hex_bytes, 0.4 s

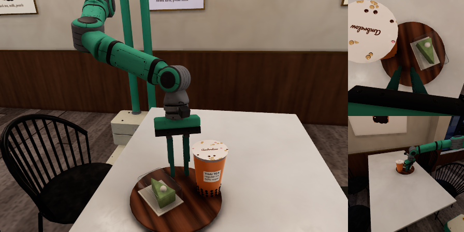R 2 463 579, 3 97 -26, -99 0 -11, 30. Camera 1249, -1 43 90, 100 3 0

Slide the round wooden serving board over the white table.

7FF80783A800800800C3D
